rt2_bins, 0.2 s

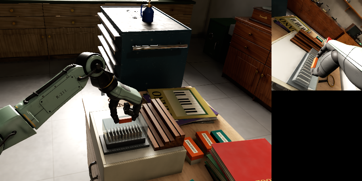R 530 282 238, 0 0 -100, 99 14 0, 28, tips 20 23 149, 20 87 150, 8 54 76, -13 52 67. Base. Camera 416 -412 771, 17 84 -51, 98 -16 7

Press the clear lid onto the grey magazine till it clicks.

0 128 128 122 128 128 128 227 128 128 128 128 128 128 128 128 128 128 128 128 128 128 128
